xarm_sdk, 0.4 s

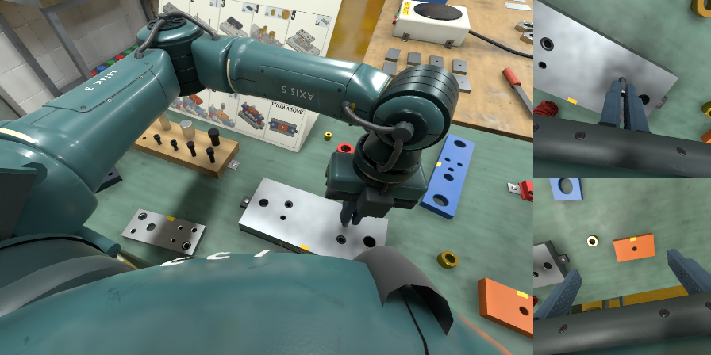R 346 -261 181, 1 0 -100, 0 -100 0, 110. L 329 -16 63, 1 1 -100, 26 -96 -1, 6. Base. Head 24 52. Camera 98 31 410, 56 25 -79, 41 -91 0
right.set_servo_cartesian([346.2, -261.0, 180.6, 179.8, -0.3, 0.1])
right.set_gripper_position(850)
left.set_servo_cartesian([328.8, -15.8, 63.5, -179.7, -0.6, 15.3])
left.set_gripper_position(49)
base.move(0.0, 0.0, 0.0)
head.move(24.0, 52.1)

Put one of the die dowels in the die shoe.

left.set_servo_cartesian([328.8, -15.8, 56.1, -179.7, -0.7, 15.3])
left.set_gripper_position(0)
base.move(-0.2, -0.1, 0.0)
